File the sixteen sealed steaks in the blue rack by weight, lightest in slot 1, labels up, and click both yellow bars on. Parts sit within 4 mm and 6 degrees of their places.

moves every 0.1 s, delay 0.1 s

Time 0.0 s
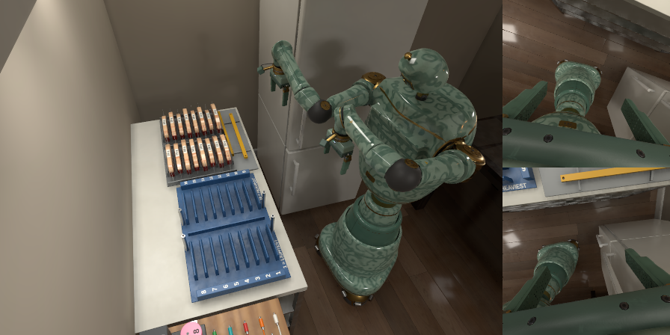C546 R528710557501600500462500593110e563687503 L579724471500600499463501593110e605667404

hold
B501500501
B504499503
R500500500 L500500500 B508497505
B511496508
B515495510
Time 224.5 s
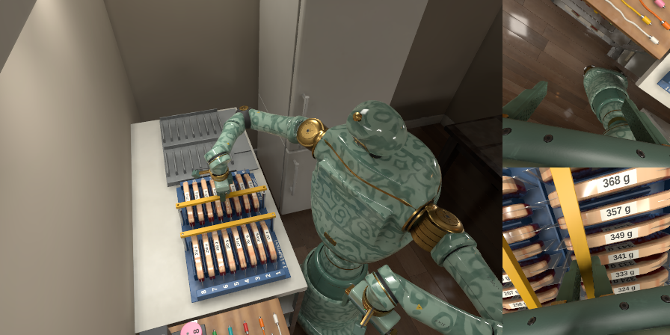C546 R471752449501600500474500597017e492705517 L572724325500600500442500581110e639680298

R501503500500500501500
R501507501500499501500
R500507501
R500506501
R500504500
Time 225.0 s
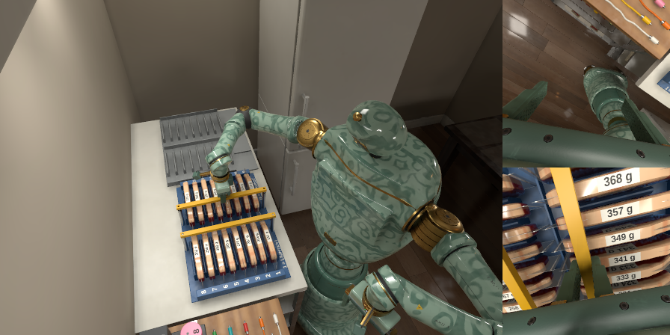C546 R471754449501600500473500596017e493706517 L572724325500600500442500581110e639680298

R500502500
hold
hold
hold
R501504500
R501508500
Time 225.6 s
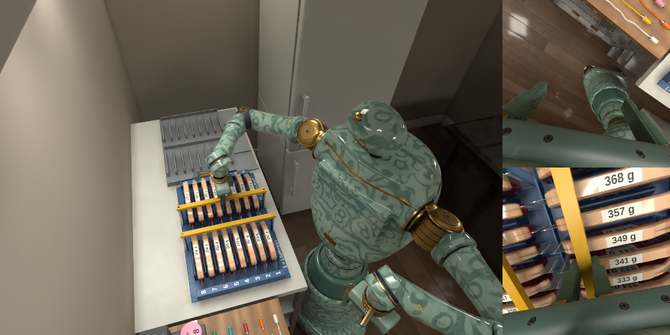C546 R471756449500600500473500596017e493706517 L572724325500600500442500581110e639680298

R500509500
R500511501
R500513501
R500514501
R500514500
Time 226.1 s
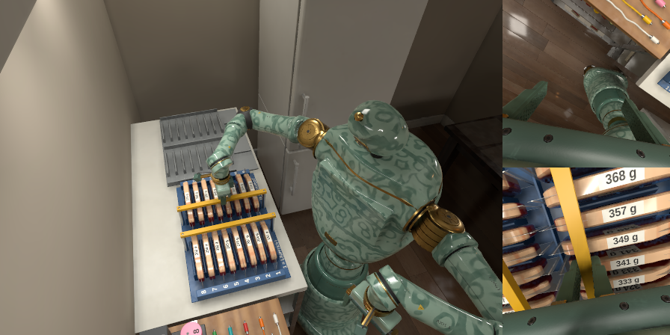C546 R471757449500600500473500596017e493707517 L573724325500600500442500581110e639680298

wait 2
R500508501
R500503501
R500500500
R500498500
R500497500
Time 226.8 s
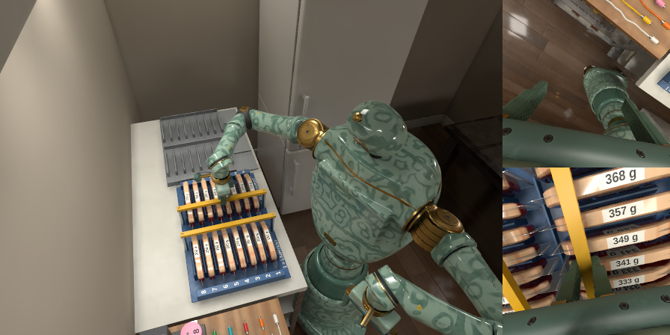C546 R471757449500600500473500596017e493707518 L572724325500600500442500581110e639680298

hold
hold
R500499500500500500500
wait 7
R500500500500500500515
hold
hold
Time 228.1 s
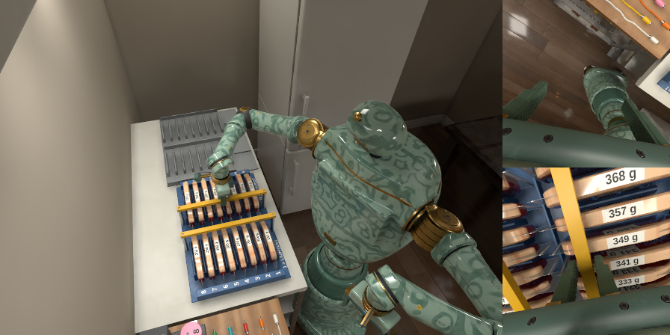C546 R471757449500600500473500596032e493707518 L572724325500600500442500581110e639680298

hold
R501498500
R501492501
R500484501500500499500
R500473500
R501463500501500500518
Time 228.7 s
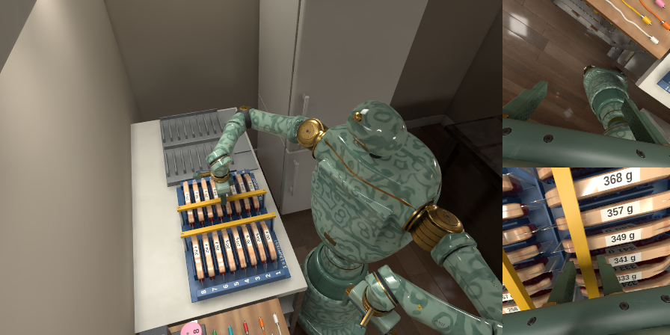C546 R471753449500600500473500596032e493705517 L572724325500600500442500581110e639680298

R502458501
R503458501500500500540e495479497
R504462501500500499530e496478499
R504468501500500499533e497480498
R503478501500500500500
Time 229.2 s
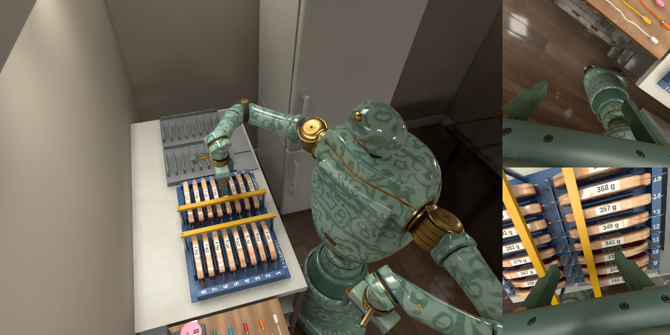C546 R472732449500600500473500596080e490696516 L572724325500600500442500581110e638680297

R502487501
R501495501
R500498500
hold
hold
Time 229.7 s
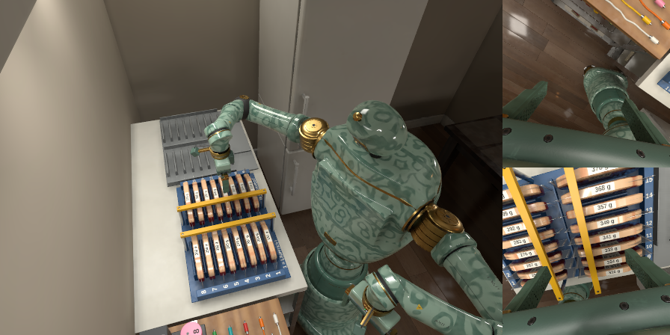C546 R472725449500600500473500596110e490692516 L572724325500600500442500581110e639680298

hold
hold
hold
hold
hold
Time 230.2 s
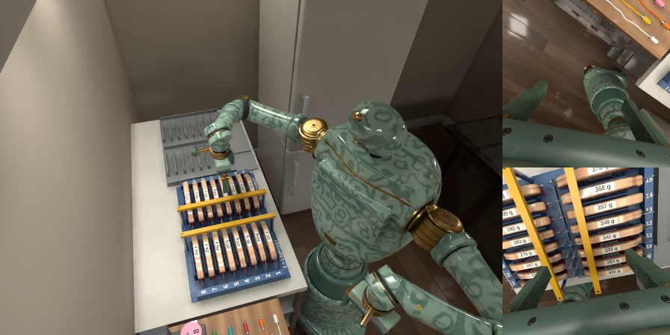C546 R472725449501600500473500596110e490692516 L572724325500600500442500581110e639680298

hold
hold
hold
hold
hold
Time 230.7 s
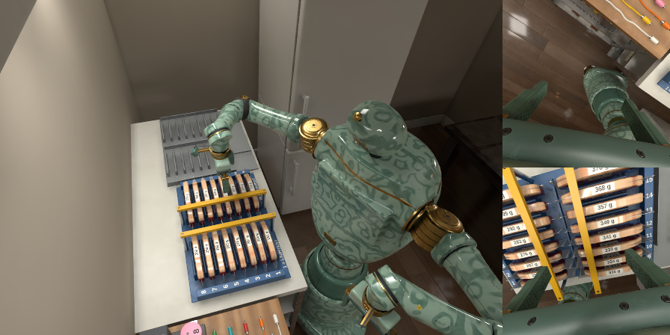C546 R473725449501600500473500596110e490692516 L572724325500600500442500581110e639680298

done
